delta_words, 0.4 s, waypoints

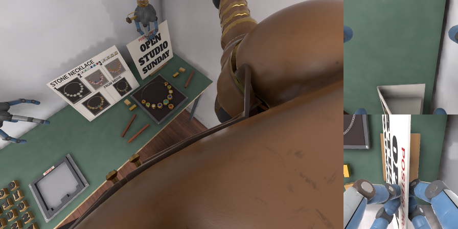R -148 564 796, 0 100 -1, -1 1 100, 2, tips 0 -12 176, 13 0 177, 2 11 178, -13 0 176. L -758 643 237, 15 98 14, -99 13 10, 190, tips 0 105 179, 105 0 179, 0 -105 179, -105 0 179. Base. Camera 810, 0 92 40, 100 0 0

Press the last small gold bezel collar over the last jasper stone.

R left 25 down 15 away 25 tipaway 0 close 2t502503498i483498489m501483489r503507498 L right 0 close 1t500500500i500500501m500500501r500500501 B500500500
